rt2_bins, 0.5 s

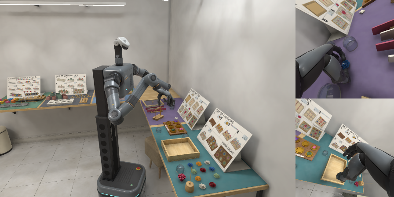R 469 -190 352, -1 -1 -100, 98 21 -1, 63, tips 17 7 124, 27 86 125, 6 86 125, -13 40 66. L 427 597 0, 3 -1 -100, -87 49 -3, 17, tips 17 -22 107, 26 -66 109, 6 -44 72, -13 -40 64. Base. Camera 652 -1449 871, -23 91 -35, 97 24 -1

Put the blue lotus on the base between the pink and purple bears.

0 128 128 128 128 128 128 89 128 128 128 128 128 128 128 128 128 128 128 128 131 120 164 130 131 116 213 128 128 128 128 128 128 128 128 128 128 128 128 128 128 128
